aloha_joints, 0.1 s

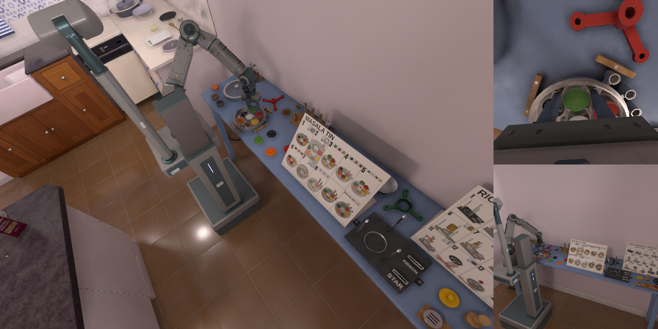R joints 56 52 -58 120 64 48 85, -25 -424 35, 0 0 -100, -86 -50 0, 53. Torso joints 531. Base. Camera -980 49 993, 54 -18 -82, -54 -82 -18
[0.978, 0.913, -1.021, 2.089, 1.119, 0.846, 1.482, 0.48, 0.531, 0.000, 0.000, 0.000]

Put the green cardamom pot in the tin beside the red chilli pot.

[0.980, 0.915, -1.018, 2.088, 1.121, 0.845, 1.481, 0.57, 0.531, 0.000, 0.000, -0.001]
